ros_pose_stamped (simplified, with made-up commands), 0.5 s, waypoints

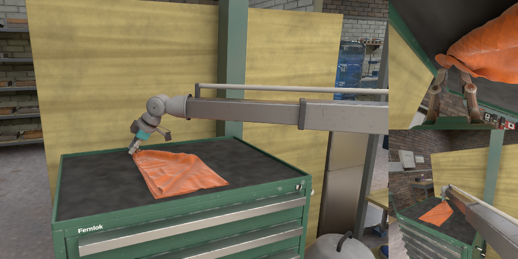R 986 745 984, 46 34 -82, -88 30 -37, 16. Camera 56 1113 1306, 80 -55 -25, -56 -83 0
pose: {position: {x: 0.9861, y: 0.7448, z: 0.9836}, orientation: {x: -0.594, y: 0.747, z: -0.008, w: 0.300}}
gripper: {position: 0.0165}

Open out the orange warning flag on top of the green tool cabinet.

pose: {position: {x: 0.9861, y: 0.7447, z: 0.9911}, orientation: {x: -0.593, y: 0.746, z: -0.009, w: 0.301}}
gripper: {position: 0.0265}
